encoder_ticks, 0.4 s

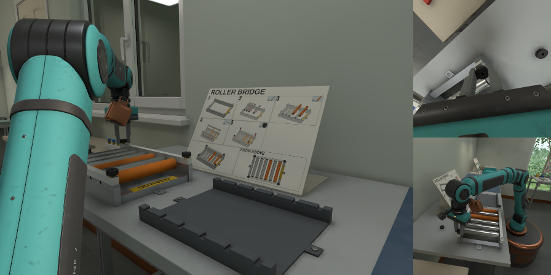R joints -32 26 68 0 86 165, 786 457 79, 0 0 -100, 73 -68 0, 24. Camera 14 -207 248, 91 39 -16, 39 -92 -1
1681,2346,2820,2046,3022,3927,24

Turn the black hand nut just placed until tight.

1681,2346,2820,2045,3022,3927,39
